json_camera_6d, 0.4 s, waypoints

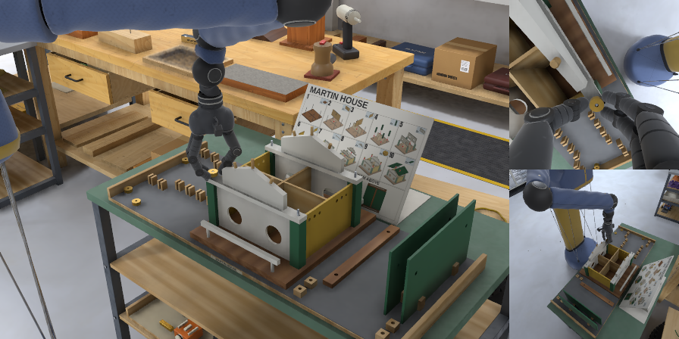R -102 -2 1599, 2 87 48, -98 12 -18, 20, tips 0 -21 176, 15 22 178, -15 22 178. Base. Camera 968, -3 -87 -49
{"arm": {"position": [-0.102, -0.002, 1.599], "rotation": [0.218, 0.468, -0.856, -0.976, 0.124, -0.181], "gripper": 0.020, "thumb": [0.000, -0.021, 0.176], "index": [0.015, 0.022, 0.178], "middle": [-0.015, 0.022, 0.178]}, "base": [0.000, 0.000, 0.000]}

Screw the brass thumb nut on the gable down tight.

{"arm": {"position": [-0.104, -0.003, 1.602], "rotation": [0.854, 0.226, -0.468, -0.519, 0.420, -0.745], "gripper": 0.023, "thumb": [0.000, -0.023, 0.176], "index": [0.015, 0.022, 0.178], "middle": [-0.015, 0.023, 0.178]}, "base": [0.000, 0.000, 0.000]}
